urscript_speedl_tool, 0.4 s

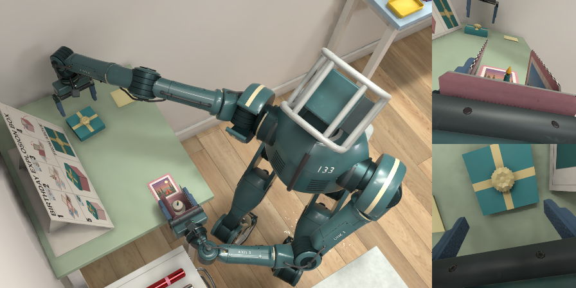R -348 1420 960, 10 98 -14, -79 -1 -61, 110. L -6 1435 631, -53 0 85, 85 0 53, 78. Base. Camera 2285, 8 86 50, 100 -9 0

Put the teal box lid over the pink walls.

speedl(in_tool([0.041, 0.005, 0.020, 0.00, 0.00, -0.02]), a=5) # right
rq_move(0) # right
speedl(in_tool([0.000, 0.000, 0.000, 0.00, 0.00, 0.00]), a=5) # left
rq_move(87) # left
set_base([0.000, 0.000, 0.000])
